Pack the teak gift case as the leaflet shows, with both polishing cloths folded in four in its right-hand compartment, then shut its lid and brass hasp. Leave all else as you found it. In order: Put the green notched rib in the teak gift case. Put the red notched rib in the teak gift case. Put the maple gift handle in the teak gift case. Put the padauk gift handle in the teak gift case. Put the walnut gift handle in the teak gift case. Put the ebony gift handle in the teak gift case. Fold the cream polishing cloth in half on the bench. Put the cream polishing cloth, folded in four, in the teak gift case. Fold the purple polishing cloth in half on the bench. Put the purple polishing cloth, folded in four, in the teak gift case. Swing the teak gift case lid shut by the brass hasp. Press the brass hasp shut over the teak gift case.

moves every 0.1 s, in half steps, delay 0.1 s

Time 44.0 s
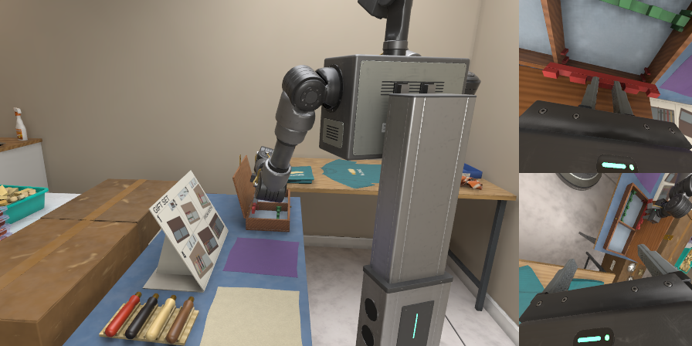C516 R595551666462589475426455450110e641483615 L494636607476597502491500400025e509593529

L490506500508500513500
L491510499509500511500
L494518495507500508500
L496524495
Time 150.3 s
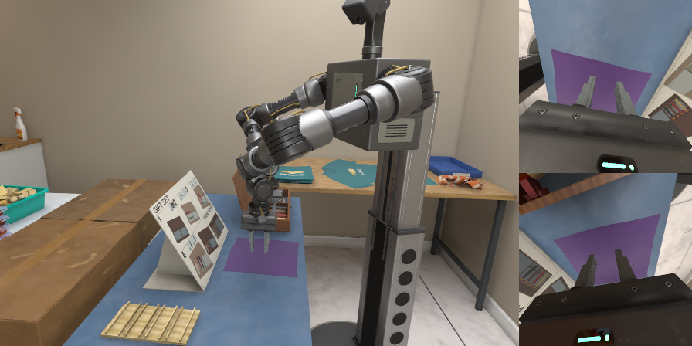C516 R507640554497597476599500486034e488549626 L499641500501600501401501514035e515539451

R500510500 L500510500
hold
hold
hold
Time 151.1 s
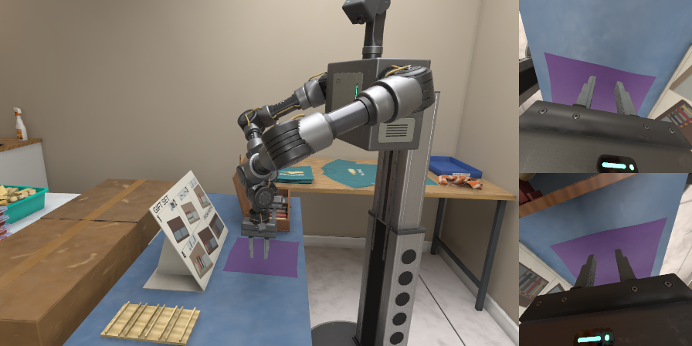C516 R507646554497597476599500486034e490552625 L500646500500600500401500514035e516542453

R499542502 L501542503
R502540501 L502540501
R502534501 L502536501
R500528500 L500528500
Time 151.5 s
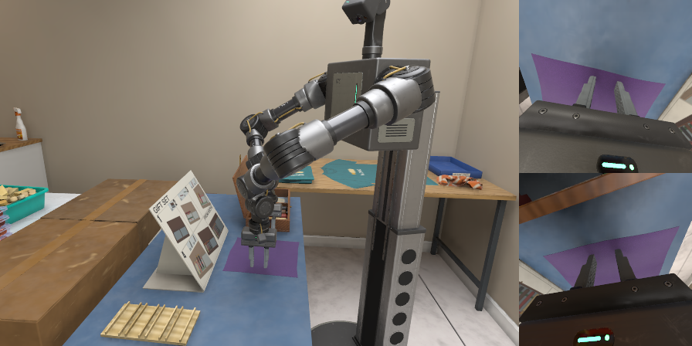C516 R507654555497597476599500487034e493557625 L500655501500600500401500513035e517548455

R498514499 L500514500
R500504500
hold
hold
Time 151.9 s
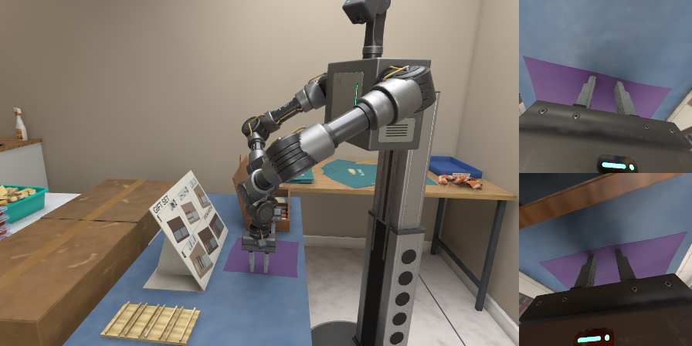C516 R507658555497597475599500487034e494559625 L500659501500600500401500513035e518551457

R502502501500500500490 L500504500500500500490
R502502501500500500490 L500504500500500500490
R500502500500500500490 L500504500500500500490
R500502500500500500490 L501504498500500500490
R500502500500500500490 L501504498500500500490
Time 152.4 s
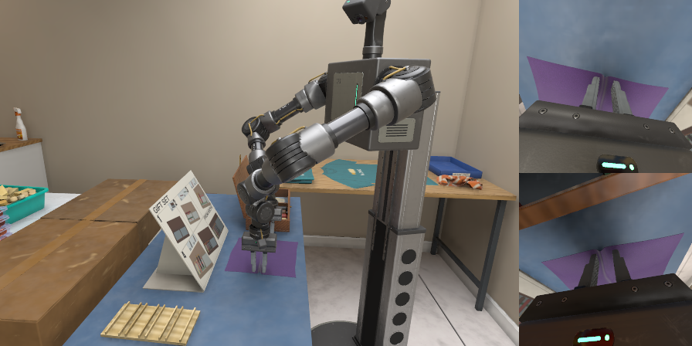C516 R507658555497597475599500487025e494559625 L500659501500600500401500513023e518551457

R500502500500500500490 L500504500500498500492
R500502500500500500493 L500504500500498500493
R500502500500500500493
R499502502500500500495
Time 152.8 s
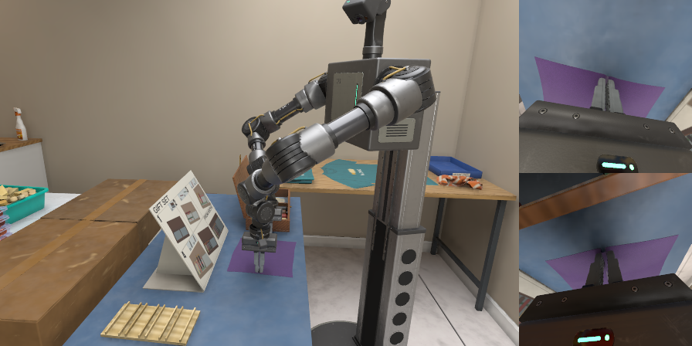C516 R507658555497597475599500487009e494559625 L500659501500600500401500513004e518551457

hold
hold
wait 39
R500494500e493492496 L498494499
R500476500 L498478499503500499500
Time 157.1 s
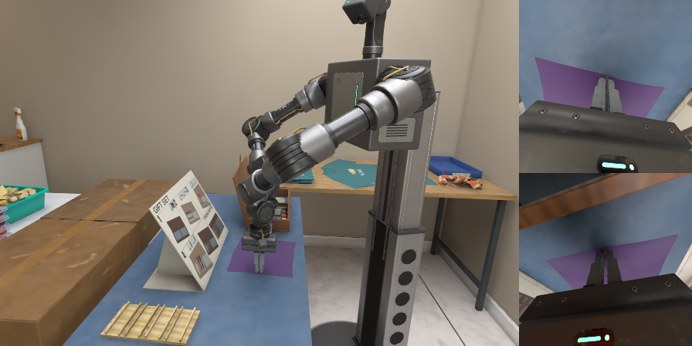C516 R507658555496597475599500487007e494559626 L500659501500600500401500513004e518551457

R498452499497500501500 L498452499504500500495
R499430502496500500500 L500430500506500499500e490454470
R502414501493500500500 L500412500506500499500e488440467
R502402501493500500500 L500402500507502500500e490434463
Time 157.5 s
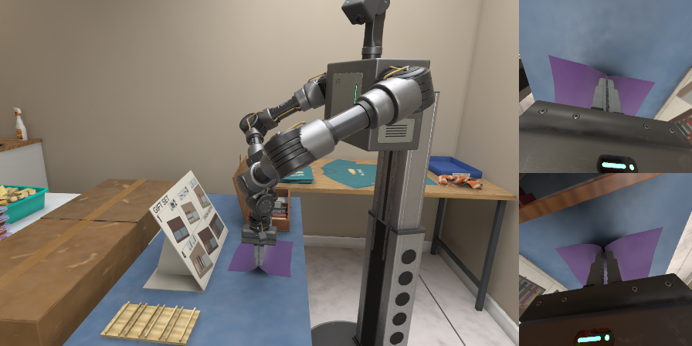C516 R507649555496596473599500487007e492554628 L500650501500600503401500513002e517545452

R500402504493506500500 L489402507508508498500
R496418510496516500500 L466416517507516497500
R496442514496526500500 L448440527504526498500
R494468517497534501500e494480510 L434466534501532498500
